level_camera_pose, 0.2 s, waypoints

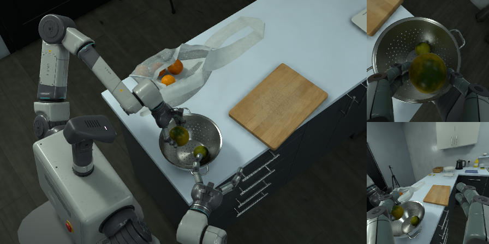R 61 1351 645, 37 9 92, 92 8 -38, 115, tips 0 -67 146, 12 65 147, -12 65 147. L -77 1549 868, 41 88 -23, -28 -11 -95, 67, tips 0 44 145, 12 -40 146, -12 -41 146. Camera 1722, -3 86 51, 100 4 0
R515838411537509592592508462115t500500500i500500500m500500500 L481887467541588477472489405067t500500500i500500500m500500500

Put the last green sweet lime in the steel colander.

R514841413542521588588516454087t500512500i500482500m500482500 L481905467541588477472489405052t500477496i500518497m500519497
